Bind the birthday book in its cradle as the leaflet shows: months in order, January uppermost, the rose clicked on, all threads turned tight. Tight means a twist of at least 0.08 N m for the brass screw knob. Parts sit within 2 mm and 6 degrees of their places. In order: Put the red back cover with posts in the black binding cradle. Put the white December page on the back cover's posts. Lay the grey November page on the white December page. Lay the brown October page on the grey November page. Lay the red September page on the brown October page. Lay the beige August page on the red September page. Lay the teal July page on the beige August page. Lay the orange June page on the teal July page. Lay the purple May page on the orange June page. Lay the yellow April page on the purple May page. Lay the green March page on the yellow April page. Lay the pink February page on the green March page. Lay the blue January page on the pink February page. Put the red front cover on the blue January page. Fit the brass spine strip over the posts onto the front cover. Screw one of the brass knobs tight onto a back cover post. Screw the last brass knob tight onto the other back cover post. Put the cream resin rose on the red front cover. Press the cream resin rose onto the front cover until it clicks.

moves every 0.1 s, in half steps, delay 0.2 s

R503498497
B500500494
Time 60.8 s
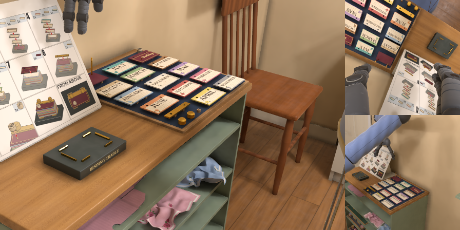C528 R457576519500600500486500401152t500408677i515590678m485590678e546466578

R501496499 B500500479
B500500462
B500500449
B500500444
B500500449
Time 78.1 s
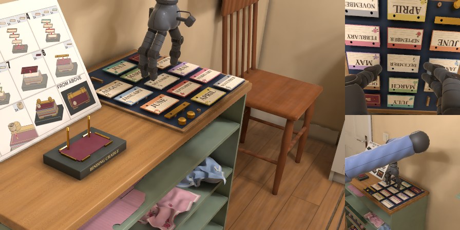C528 R502619555500600500447500415105t500436677i515563678m485562678e585495614

R497528497
R500526497
R501518499
R501512499e496506499
R501508499
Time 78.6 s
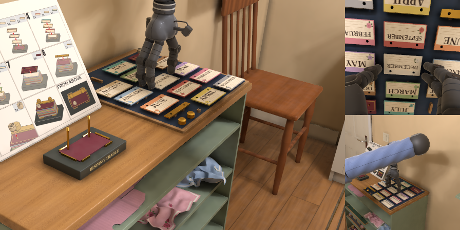C528 R501626555500600500448500415105t500436677i515563678m485562678e582499614

hold
hold
Rm500501500
R503500497t500506500i500495500m500496500
hold
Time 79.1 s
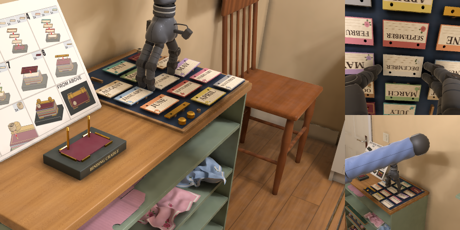C528 R501628555500600499448499414104t500436677i515563678m485562678e582499614

Rt500505500m500495500
R500500497i500495500m500495500
Rt500499500i500499500m500499500
Rt500502500i500497500m500497500
Rt500506500i500495500m500495500
Rt500507500i500494500
Rt500509500i500492500m500493500
Rm500492500
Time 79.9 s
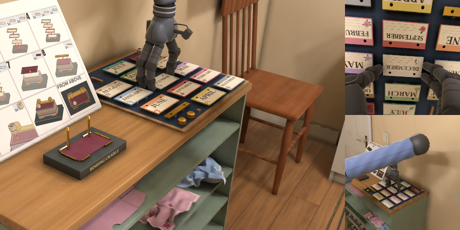C528 R501628555500600499448499414097t500440676i515559678m485559678e582499614

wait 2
R501488499
R501474496
R502454483
R504444466
R505444437e482464475
R504450415
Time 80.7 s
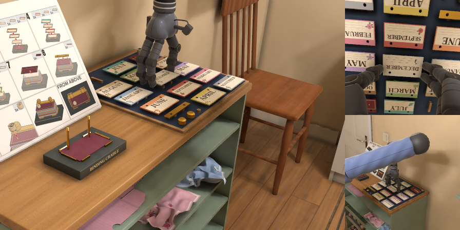C528 R501623554500600500448499415096t500440676i515558678m485558678e582497614

R498456401
R493468397
R485478395e435484450
R479486395e429484441
R478490394e429488439
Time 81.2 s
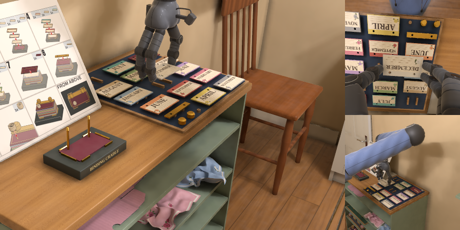C528 R501611532499600501448500415096t500440676i515558678m485558678e573488604

R478492394e432494438
R478492394e433498437
R476490395e436498434
R473492395e437500430
R468494395500502500500e437502427
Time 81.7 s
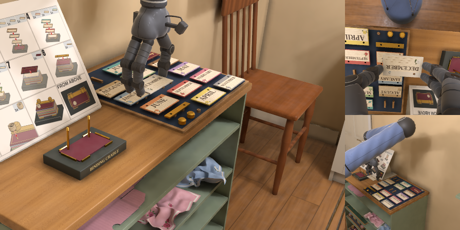C528 R494609505500600501448501415096t500440676i515558678m485558678e553484587

R462496399e438506425
R455498403e441508425
R447500409e445510424
R442502412e448512423
R448504421e455514430
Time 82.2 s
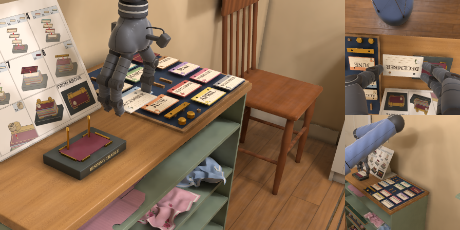C528 R485608478501600501447501415096t500440676i515558678m485558678e535483565

R457504434499500501500e464514441
R466502451e475512459
R477502466e483510471
R489502479
R494500489
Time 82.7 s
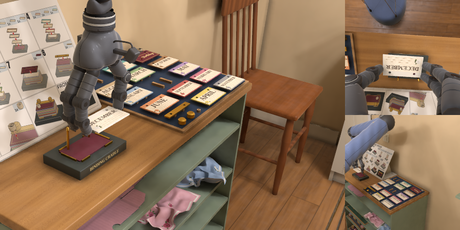C528 R471609459501600501447501415096t500440676i515558678m485558678e524485546

hold
R501498496
hold
hold
hold
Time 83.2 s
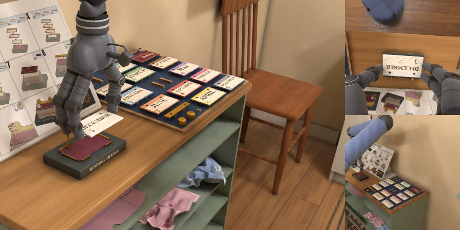C528 R469610457500600500447500415096t500440676i515558678m485558678e523486544

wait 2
R494500500500498500500
R489502503500496500500
R482502508
R479502508
R479502508
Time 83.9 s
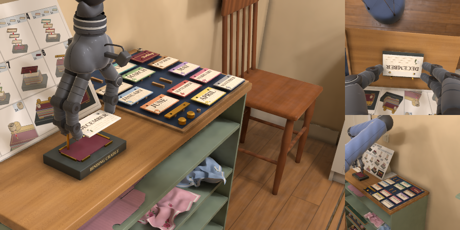C528 R467610458500600500449500414096t500440676i515558678m485558678e522486544

R483502507
R489502503
R494504500
R499504499
R500504500
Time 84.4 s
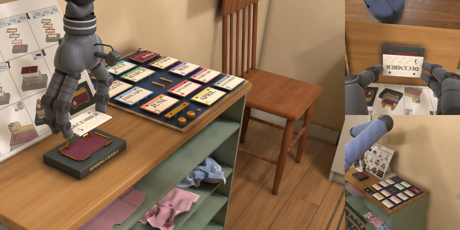C528 R463612460500600500449500414096t500440676i515558678m485558678e522488544

R501504499
R501504499
R501504499
R500504497
R500504497
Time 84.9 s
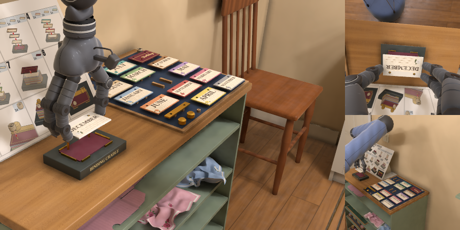C528 R462613460500600500449500414096t500440676i515558678m485558678e521489544

R501502496
hold
R503500497
R503500500
R503502500
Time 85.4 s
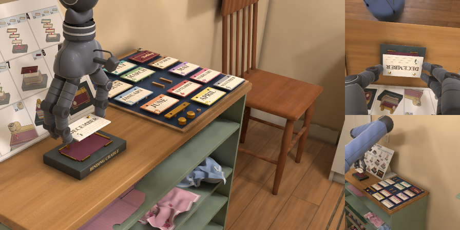C528 R462614460500600500449500414096t500440676i515558678m485558678e521490543

R500502500
hold
R500502497
R501504496
hold
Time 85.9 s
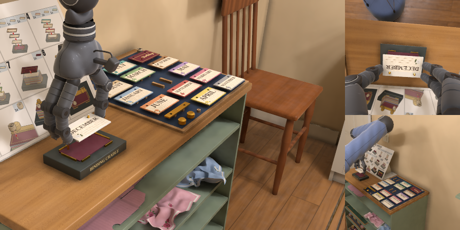C528 R462615460500600500449500414096t500440676i515558678m485558678e521490544

R501504499
hold
hold
hold
hold
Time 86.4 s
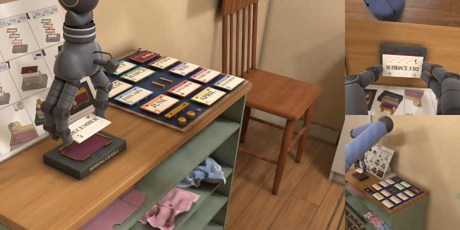C528 R462615460500600501449501414096t500440676i515558678m485558678e521491543

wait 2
R501490499e504490501
R503476497e506486500
R512470492e507488504
R523474486e506490505
R528484484e503494503
R526492483e500498500
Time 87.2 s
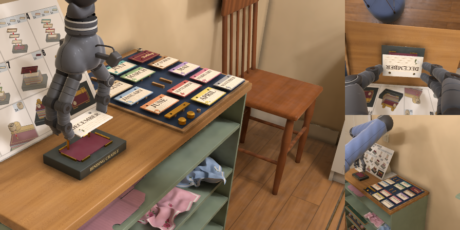C528 R464611459500600500449500414096t500440676i515558678m485558678e522488543

R521498486
R512498492
R507498495
R503498497
hold
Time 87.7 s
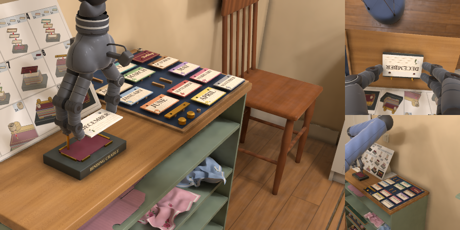C528 R469610457500600500449500414096t500440676i515558678m485558678e523486544

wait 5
R496500502
R489504503500502500500
R483504507
R479502508
R481502509
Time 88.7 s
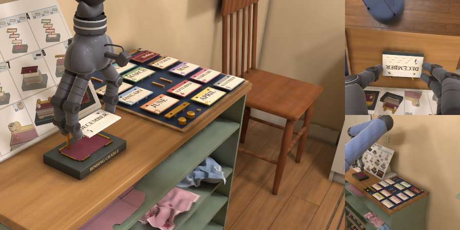C528 R467611458500600500448500415096t500440676i515558678m485558678e522487544

R485504508
R489502503
R493502502
R497504500
R501504499
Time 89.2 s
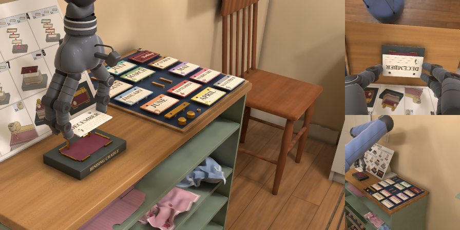C528 R463612460500600500448500415096t500440676i515558678m485558678e522488544

R501504499
R500504497
R500504497
R500504497
R500504497
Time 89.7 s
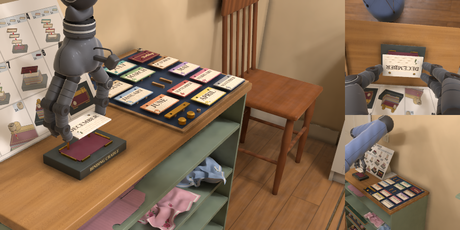C528 R462614460500600500448500415096t500440676i515558678m485558678e521489544

R501502496
R504502496
R506500497
R506500500
R501500501
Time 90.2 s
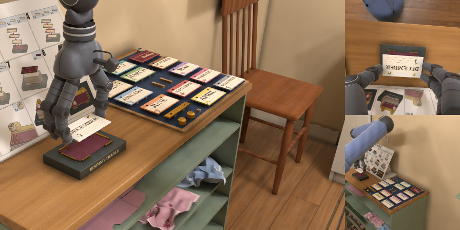C528 R463615460500600500448500415096t500440676i515558678m485558678e521490544

R499500501
R497500500
R498500496e498500493
R501502493
hold
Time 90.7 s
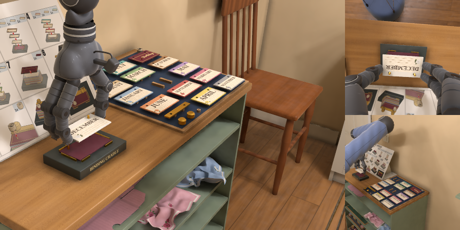C528 R462615461500600500448500415096t500440676i515558678m485558678e521491544

R503500500
R503500500
hold
hold
R500506497
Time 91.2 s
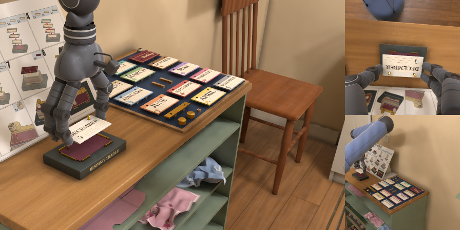C528 R463616460500600500448500415096t500440676i515558678m485558678e521490544

R501514499
R501526499
R501534499
R501530499
R501520499t500507500i500495500m500495500
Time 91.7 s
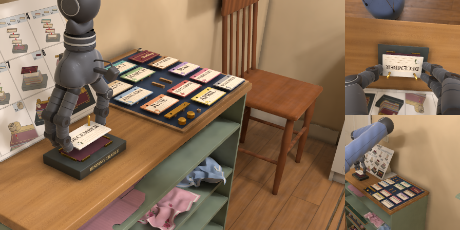C528 R463621460500600500448500415096t500440676i515558678m485558678e520493544

R503510497t500502500i500498500m500498500
Rt500499500i500501500m500501500
Rt500498500i500502500m500502500
Rt500497500i500504500m500504500
Rt500497500i500504500m500505500
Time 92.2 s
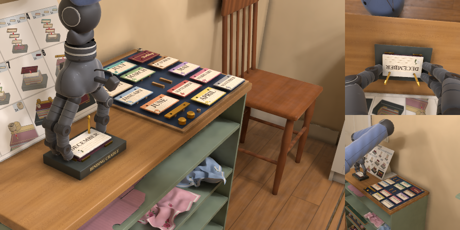C528 R463624460500600500448500415098t500438676i515559678m485558678e518496544

Rt500497500i500504500
R500500497t500499500m500506500
Ri500503500m500507500
hold
Ri500500501m500507500
